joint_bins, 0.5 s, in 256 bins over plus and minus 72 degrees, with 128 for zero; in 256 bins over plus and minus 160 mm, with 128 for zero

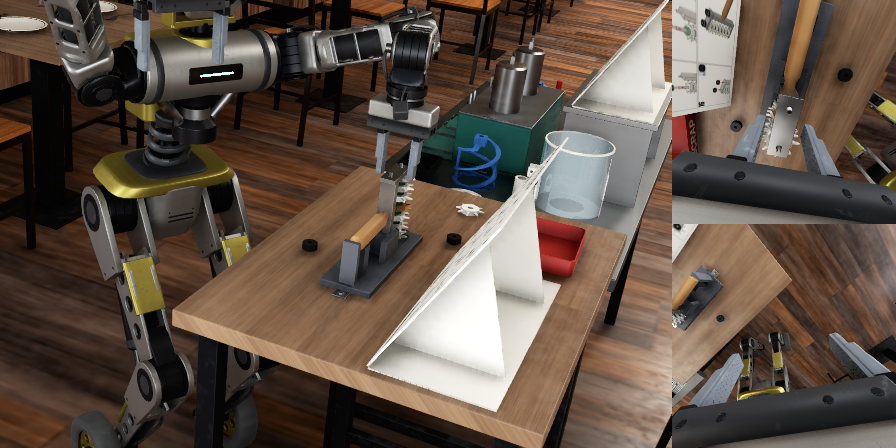R joints 152 25 -137 58 -39 110 -161, 445 -260 366, 0 0 -100, 0 -100 0, 110. L joints 113 23 -99 71 -70 96 -13, 519 122 158, 0 0 -100, -87 -50 0, 46. Torso joints 318. Base. Camera 1618 -905 741, -70 58 -42, 60 80 10

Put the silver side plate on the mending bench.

128 128 128 128 128 128 128 255 129 127 129 126 129 130 127 32 128 128 128 128
